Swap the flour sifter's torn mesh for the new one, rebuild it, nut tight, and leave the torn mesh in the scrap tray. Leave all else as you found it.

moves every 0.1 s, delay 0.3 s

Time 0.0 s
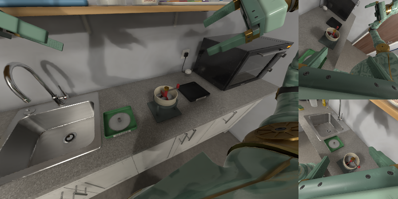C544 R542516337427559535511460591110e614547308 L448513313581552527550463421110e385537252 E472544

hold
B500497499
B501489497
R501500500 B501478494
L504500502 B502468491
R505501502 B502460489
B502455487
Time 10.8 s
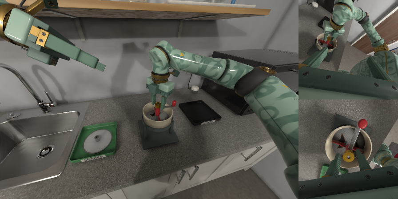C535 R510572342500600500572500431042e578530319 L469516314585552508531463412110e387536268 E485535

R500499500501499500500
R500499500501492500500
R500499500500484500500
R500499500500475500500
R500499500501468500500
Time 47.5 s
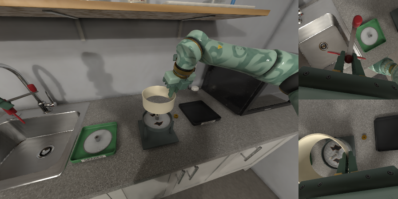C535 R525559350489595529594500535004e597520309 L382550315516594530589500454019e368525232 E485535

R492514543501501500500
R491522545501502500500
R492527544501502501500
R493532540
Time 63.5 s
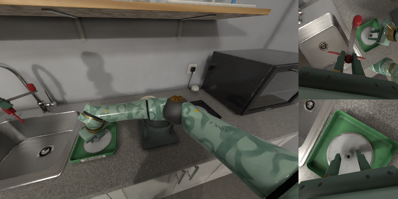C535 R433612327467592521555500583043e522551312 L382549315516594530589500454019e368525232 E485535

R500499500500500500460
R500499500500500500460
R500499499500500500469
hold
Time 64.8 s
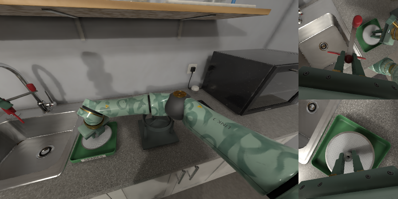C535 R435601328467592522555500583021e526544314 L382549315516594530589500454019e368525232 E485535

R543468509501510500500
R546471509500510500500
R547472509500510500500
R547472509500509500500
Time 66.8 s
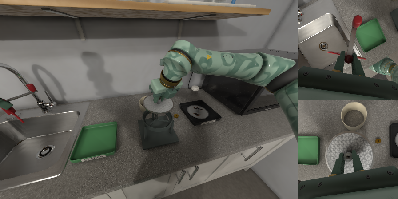C535 R510564343480590538590501545021e592523312 L382549315516594530589500454019e368525232 E485535

R500501499
R500503499
R500504499
R500505499
R501505499
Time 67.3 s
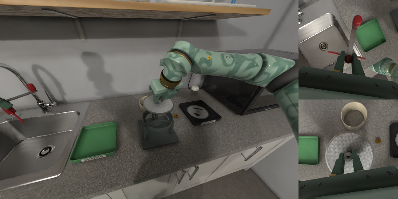C535 R510565343480590538590501545021e592523313 L382549315516594530589500454019e368525232 E485535

R501504499
R501504499
R501505498
R500505499
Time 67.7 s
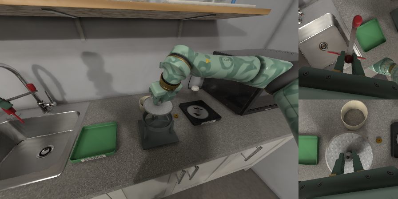C535 R510567343480590538589501545021e592524313 L382549315516594530589500454019e368525232 E485535

R500505499
R500505499
R500504499
R501502498
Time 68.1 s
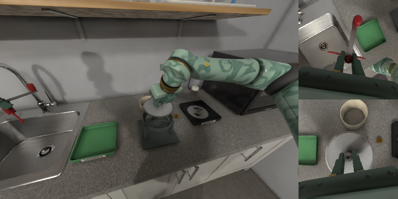C535 R510569342480590538590501545021e592525313 L382549315516594530589500454019e368525232 E485535

hold
R501500498
hold
R500501498
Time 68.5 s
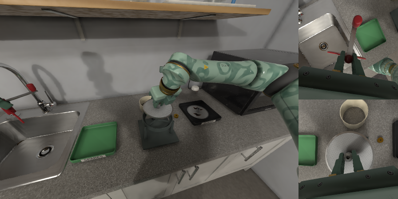C535 R510571342480590538589501545021e593526313 L382549315516594530589500454019e368525232 E485535

R500506499498500499500
R500512500496500498500
R500521500497500498500
R499528500
R500530500
R500527500
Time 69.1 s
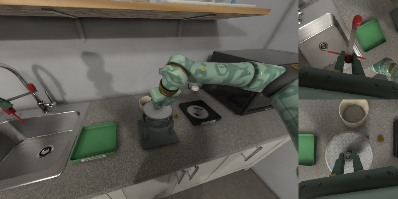C535 R510575343482592535589500545021e591528314 L382549315516594530589500454019e368525232 E485535

R500521499
R500514499
R500507500
hold
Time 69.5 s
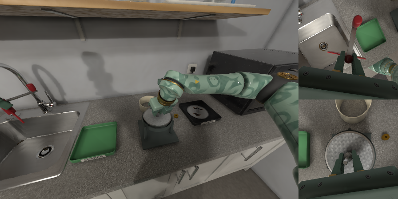C535 R510587343482592535590500545021e591535315 L382549315516594530589500454019e368525232 E485535

hold
R500499499
hold
hold
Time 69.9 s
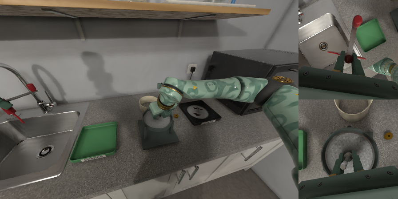C535 R510590343482592535590500545021e591536315 L382549315516594530589500454019e368525232 E485535

hold
R500500500500500500519
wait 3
R500495499
R500486499
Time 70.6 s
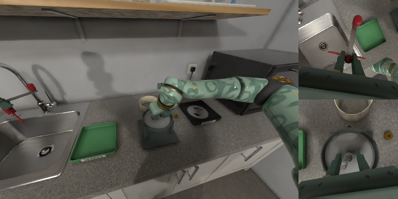C535 R510590343483592535590500545040e591536315 L382549315516594530589500454019e368525232 E485535

R500475500
R501466499
R500459499
R500457499
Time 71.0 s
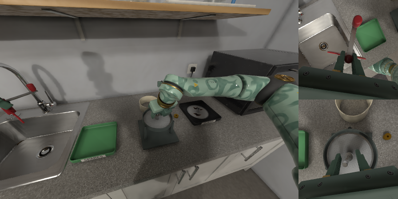C535 R510584343482592535590500545040e591533315 L382549315516594530589500454019e368525232 E485535

R500459501
R501467505
R502480511499501500500
R503497520499502500500
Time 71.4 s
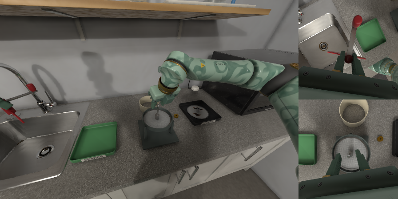C535 R510567343482592535590500545040e591524313 L382549315516594530589500454019e368525232 E485535

R504512529500503500497
R504522537500504500500
R505527542500504500496
R505530543500505500500
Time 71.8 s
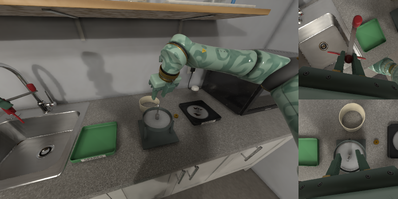C535 R510563349483592534590501543040e590522313 L382549315516594530589500454019e368525232 E485535

R505530543501505500500
R505530543501504500500
R505530543501504500496
R505531543501504500500
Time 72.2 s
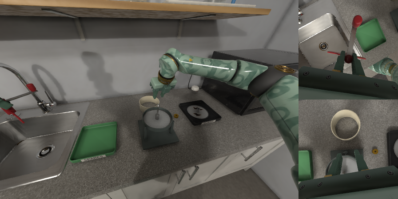C535 R513577369486593535593500536035e585530317 L382549315515594530589500454019e368525232 E485535

R505530543501504500500
R505529542500504500500
R505526537500504500500
R503520528501503500500
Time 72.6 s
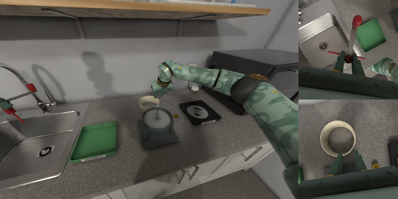C535 R515590387488593535595500531031e576538320 L382549315515594530589500454019e368525232 E485535

R502513518501502500497
R501506508
hold
R500499500
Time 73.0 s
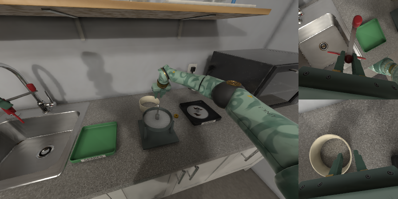C535 R516599400490593535596500527028e564543321 L382549315516594530589500454019e368525232 E485535

hold
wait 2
R500508501
R500517501
R500523500
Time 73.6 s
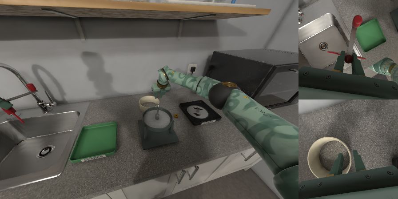C535 R516599400490593536596500526028e564543322 L382549315516594530589500454019e368525232 E485535

R500524500
R501520500
R500513500
R500506499
